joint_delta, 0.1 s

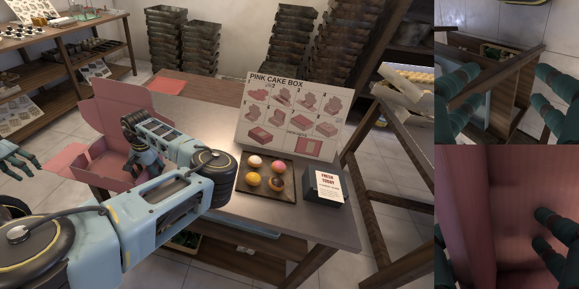R joints 74 33 -89 97 -104 83 156, 460 -96 866, 0 2 -100, 3 100 2, 55, tips 19 -36 131, 19 35 131, -19 36 131, -19 -35 131. L joints 53 85 -84 103 -66 56 97, 367 330 820, -1 -51 -86, -10 86 -50, 54, tips 19 35 131, 19 -35 131, -19 -34 131, -19 35 131. Torso joints 704. Base. Camera 44 -416 1447, 74 15 -66, 26 -96 8

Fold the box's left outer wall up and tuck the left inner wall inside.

R498493494493494503505507t500500500i500507501m500496500r500501500 L519506518565461511576502t500501500i500499500m500498500r500501500 B500500500
